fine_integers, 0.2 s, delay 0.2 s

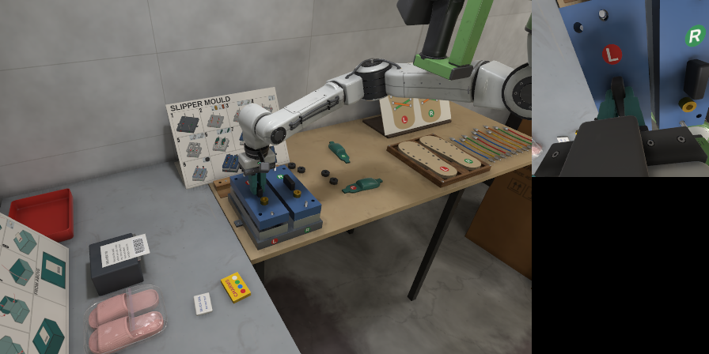R 698 467 95, -1 -1 -100, 5 -100 1, 16. Base. Camera -56 761 717, 75 -32 -58, -39 -92 1
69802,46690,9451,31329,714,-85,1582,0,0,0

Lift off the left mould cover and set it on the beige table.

69909,46378,15705,31366,718,-38,772,-9,-6,0
